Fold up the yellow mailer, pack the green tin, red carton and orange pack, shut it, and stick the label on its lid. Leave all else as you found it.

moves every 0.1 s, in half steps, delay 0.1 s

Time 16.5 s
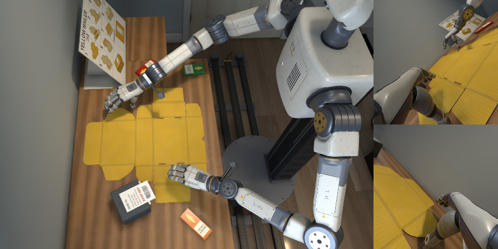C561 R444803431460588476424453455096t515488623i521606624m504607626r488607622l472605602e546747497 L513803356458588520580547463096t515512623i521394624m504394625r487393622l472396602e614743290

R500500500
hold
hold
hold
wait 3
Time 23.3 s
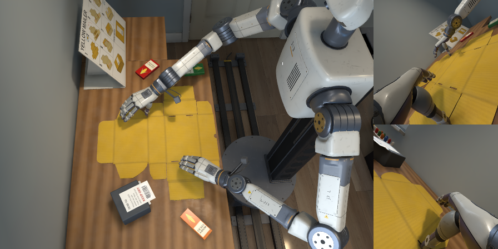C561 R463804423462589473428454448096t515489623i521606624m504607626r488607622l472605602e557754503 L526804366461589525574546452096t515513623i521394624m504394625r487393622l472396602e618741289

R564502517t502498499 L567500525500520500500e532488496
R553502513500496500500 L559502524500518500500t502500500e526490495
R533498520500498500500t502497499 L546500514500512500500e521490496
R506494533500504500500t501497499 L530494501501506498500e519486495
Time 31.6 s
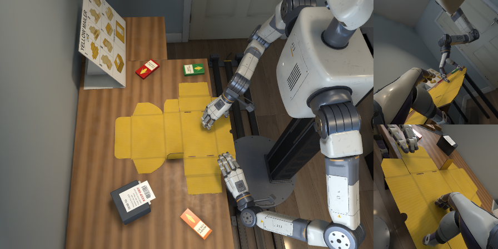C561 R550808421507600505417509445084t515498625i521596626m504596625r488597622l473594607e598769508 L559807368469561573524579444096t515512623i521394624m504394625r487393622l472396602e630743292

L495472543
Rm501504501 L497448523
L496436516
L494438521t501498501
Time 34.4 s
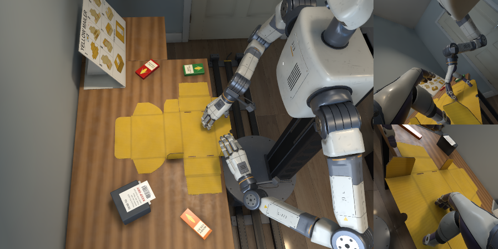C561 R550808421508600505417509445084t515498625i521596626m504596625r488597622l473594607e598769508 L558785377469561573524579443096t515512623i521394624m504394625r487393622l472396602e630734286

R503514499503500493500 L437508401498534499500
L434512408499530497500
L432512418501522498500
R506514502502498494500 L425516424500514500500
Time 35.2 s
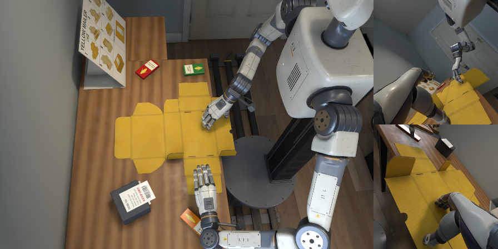C561 R550809421500600501417501445083t515498625i521596626m505596625r488597622l473594607e601768511 L531792345490561578507579439096t515512623i521394624m504394625r487393622l472396602e603742291

R511512509473498541500t500501500i500501500m499503500 L481530499
R512510507477498536500t500509501i500497500m499496499 L494518515
R509510506485498522500t501517502i500493501m499493500 L495508533
R502508501496500505500t502526501i500488501m499490500 L493502545
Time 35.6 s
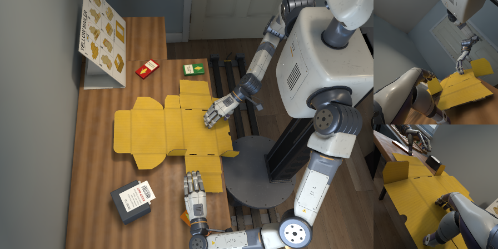C561 R551810422474595483421469447086t514497624i521596626m505600626r488597622l473594607e617763518 L525798344490561578507579439096t515512623i521394624m504394625r487393622l472396602e595746296

R489506495512502481500t502521500i500492500 L492498536
R481504492527502461500t501513500i500497500m499494500 L494490519
R481504492534500449500t500502500i500503500 L497478514
R487502495534498449500t499498500i500505500m500499500 L502464516t501496502
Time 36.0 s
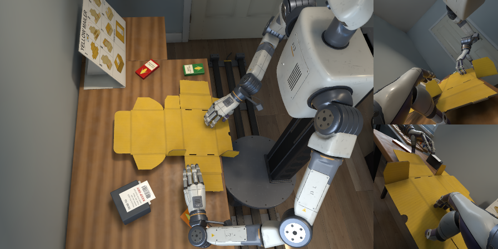C561 R551810421483598489418480446064t516511626i521585626m504594625r488597622l473594607e612765517 L524797350490562578507578438096t514516622i521394624m504394625r487393622l472396602e596747297

R493504497524498462500t499495500i500507500m500502500 L511450522t501496501
R498506499515498478500t499493499i500508499 L518438531t501497501
Rt500488499i500513499m500504500 L516432545
Rt500491499i501514498m500504500 L511434558t501498501
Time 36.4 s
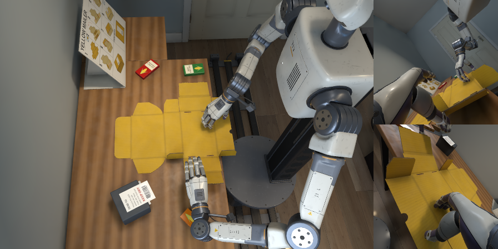C561 R550808421508600505417509445068t515507626i521586626m504593625r488597622l473595607e598769508 L526787355490562578507578438096t514512623i521394624m504394625r487393622l472396602e600742292

Ri501515498m501504500 L500442569t501498501
Ri501516497m501504500 L495450576
Ri501513498m501504501 L490462582
L491474587t501498501
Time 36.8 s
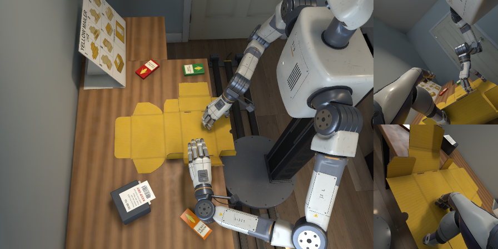C561 R550808421508600505417510445083t515498625i521598625m504594624r488597622l473595607e598769508 L527775369490562578507578438096t515512623i521394624m504394625r487393622l472396602e602739289

Ri500496501m500506502 L491488591
Ri499492502 L491498585
Rm500507502 L492502557
R502512501i500496501 L495500517
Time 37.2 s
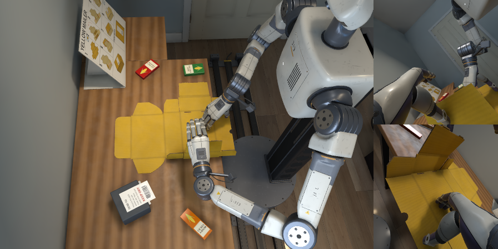C561 R550808421508600506417510445084t515498625i521600625m504594625r488597622l473595607e598769508 L526771387490562578507578438096t516511623i521394624m504394625r487393622l472396602e596744294

Rm500508502 L501490461
L508480417t500499500
Rm500509501 L514474402t499500500
L520476409
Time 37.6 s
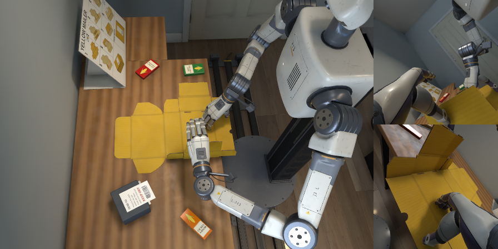C561 R550808421508600506417510445082t515498625i521596626m504594625r488597622l472595607e598769508 L526769382490562578507578438096t516511623i521394624m504394625r487393622l472396602e598741291

Rm501510501 L526478415
L531478424t500501500
Rm501511501 L521486453
L508496481
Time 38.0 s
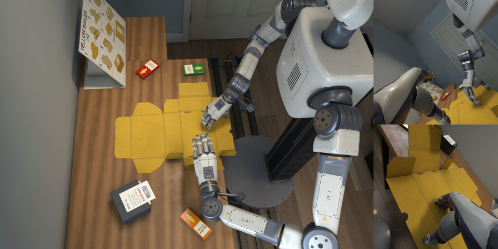C561 R550808421508600505417510445082t515498625i521596626m504594625r488597622l472595607e598769508 L532764364490562578507579439096t515511623i521394624m504394625r487393622l472396602e607731284

Rm501511500
Rm501512500
L496502500
hold
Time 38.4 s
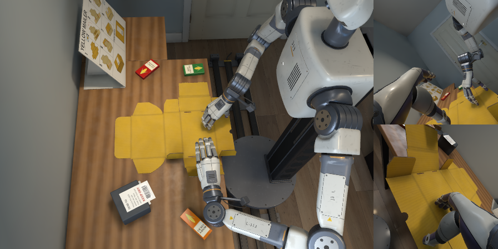C561 R550808421508600506417510445082t515498625i521596626m504594625r488597622l472595607e598769508 L533763362490562578507579439096t515512623i521394624m504394625r487393622l472396602e608729283

Rm500513500
L496502498
hold
Rm500513500
hold
Rm500514500
hold
R500512500502500496500t500490498i500507499m501525497r500510500l500507496 L517508522496488498500t500494501i500510501m500510500r500510500l500507504
R500508500502500501500m501528496 L552520564489464495500
R503504503500500504500i500507499m501527496 L579530592485450494500t500493501i500506500m500505500r500505500l500503502
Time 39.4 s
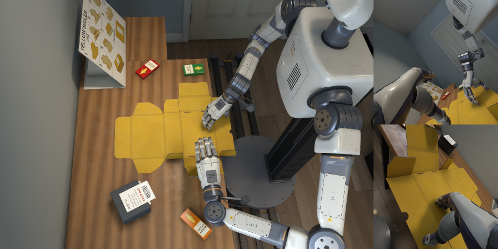C561 R550808421508600505417509445087t515496624i521597626m504599625r488599622l472596606e598769508 L534764363488563577509578438096t515511623i521397625m504396625r488395622l472397603e610728282

R503496503495500507500i500504499m500511498l499506497 L584532597481446494500t500495501i500501500m500503500r500503500l500502501
R501484503489498511500i500503499m499492502r500501500 L572532588480452492500
R494478504487494512500m499485503 L553532571482462491500r500502500
R479472509481484514500m499485503e487466553 L536532560482470491500t499500499
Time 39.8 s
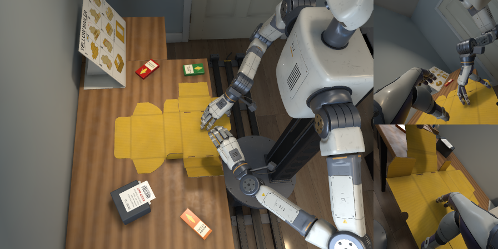C561 R550807421502600502417502445096t515488623i521605624m505621622r488606622l472603603e601768511 L548771381467573560536569437084t516503626i521404625m504403625r488403622l472402606e624725281

R458464518475472518500 L528534554483476489500t500498500i500503500m500502500
R436454530471458523500 L522534552484480487500t500499500i500501500m500499500
R419446541466448525500 L520534547484484485500t500496500i500502500m500501500e474550526
R423450542469454522500 L515528536486488488500t500500499i500498500m500499500e473542524
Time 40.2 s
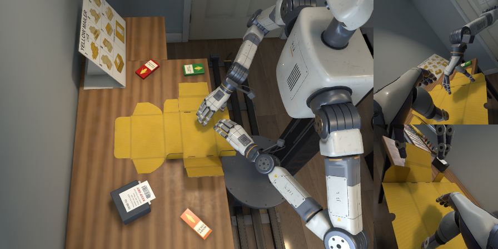C561 R542800424490598485429483431096t515488623i521606624m504607625r488607622l472604602e595757525 L555778392463582544553558437082t515502625i521406626m504405625r488404622l472403606e625735286

R444466531479470515500 L507520520490492492500
R469482518486484507500 L503510508495496496500t500502500
R483490510491490505500 L503508503497498497500
R485492511493490506500 L502506505497498497500
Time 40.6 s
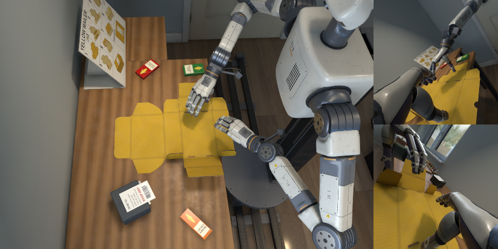C561 R530792430485593467451464421096t515488623i521606624m504607625r488607622l472604602e583740538 L557782397466587536560549437083t515502624i521404626m504404625r488404622l472403606e622742290

R483492510491488505500 L500508506497496497500
R480492511492490503500 L500508506497496497500
R484492508492490503500 L502508505497498497500
R483492510494490504500 L502506505497498497500
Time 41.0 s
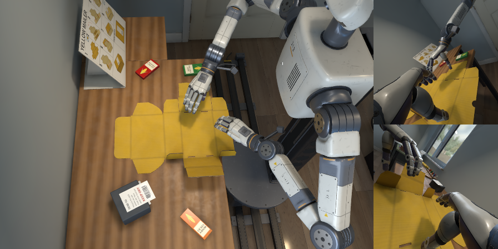C561 R527790432484590460458457420096t515488623i521606624m504607625r488607622l472604602e577732541 L557784398467589533563547438083t515502625i521404626m504404625r488404622l472403606e621744291

R482490508493490506500 L502506505
R481492510493490506500 L500508504497498497500
R476492516491488505500e426412485 L500512504495496496500
R467492523489484506500 L498516506493492495500
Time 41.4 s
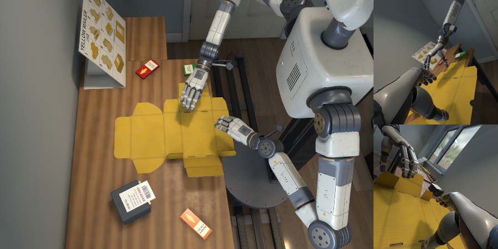C561 R523788433483588455466452419096t515488623i521606624m504607625r488607622l472604602e566719541 L558785399469590531564544437083t515502625i521404626m504404625r488404622l472403606e621746293

R463490528486480507500 L498520506494490493500
R465492527485478505500e461466478 L498522506494490493500
R459498531481476505500e470492477 L494528504493486491500
R446518537474472505500e467528465 L486540503490478487500
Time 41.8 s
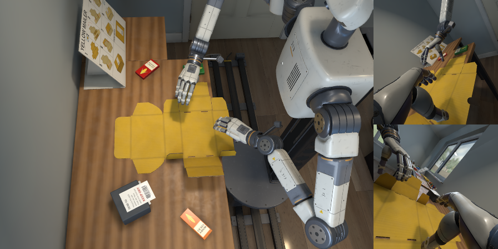C561 R516786438486582444479442421096t515488623i521606624m504607625r488607622l472604602e554705537 L557789400471592525570539440083t515502625i521404626m504404625r488404622l472403606e621750297

R437534544468468504500e461560447 L480552501488470482500
R442546541471470501500e463576437 L478556495490470483500
R451548536474474500500e462580422 L481554494491474485500
R464540524480482501500 L488550493494480493500
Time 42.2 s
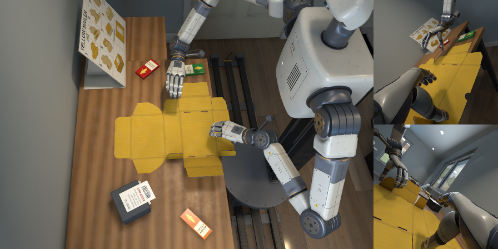C561 R505791446497569427496427431096t515488623i521606624m504607625r488607622l472604602e547715527 L554799400478597514584526452083t515502625i521404626m504404625r488404622l472403606e622759306

R481526510489490500500 L493546495500488504500
R496516498 L502540496506494513500
R503508493 L506530496509498521500
R503506482 L508522497508500518500
